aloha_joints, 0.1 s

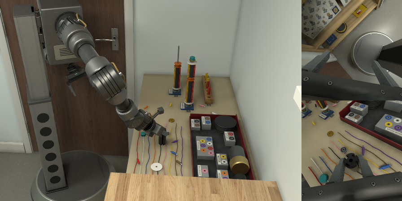R joints 55 81 -119 104 17 -4 -111, 412 -475 841, 64 32 -70, 44 -90 0, 35. L joints -29 28 -68 136 56 -60 106, 134 105 808, 30 -34 -89, -95 -18 -25, 110. Torso joints 820. Base. Camera -83 -1647 1814, 29 79 -53, 94 -34 1
[-0.505, 0.491, -1.181, 2.376, 0.969, -1.046, 1.842, 1.00, 0.960, 1.415, -2.070, 1.820, 0.290, -0.066, -1.938, 0.32, 0.820, 0.000, 0.000, 0.000]

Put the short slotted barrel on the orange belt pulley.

[-0.505, 0.492, -1.182, 2.376, 0.968, -1.045, 1.844, 1.00, 0.978, 1.440, -2.060, 1.849, 0.261, -0.070, -1.942, 0.24, 0.820, 0.000, 0.000, 0.000]
